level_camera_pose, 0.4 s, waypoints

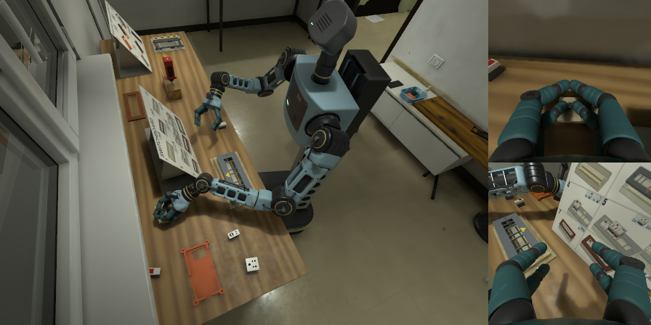R -107 782 751, -25 55 -80, -96 -1 29, 63, tips 19 -40 131, 19 40 131, -19 40 131, -19 -40 131. L -251 888 356, -75 52 -40, -46 0 89, 0, tips 19 6 131, 19 -7 131, -19 -10 131, -19 11 131. Base. Camera 933, 7 81 58, 100 -9 0
R473695438475555420404499529063t500500500i500500500m500500500r500500500 L437722339425552460454500589000t500500500i500500500m500500500r500500500 B500500500

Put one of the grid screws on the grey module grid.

R473695438475555420404499529064 L437721339t500499499i500503499m500505498r500496499
